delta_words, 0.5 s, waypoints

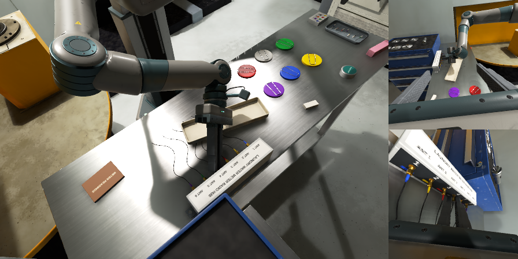R 0 566 238, -7 49 -87, -51 -76 -39, 11. L 300 307 615, -72 38 -58, -64 -5 77, 128. Camera 600, -8 84 54, 100 10 0

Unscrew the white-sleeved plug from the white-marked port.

R left 2 down 1 near 1 tipaway 22 tipright 27 open 4 L right 0 tipaway 0
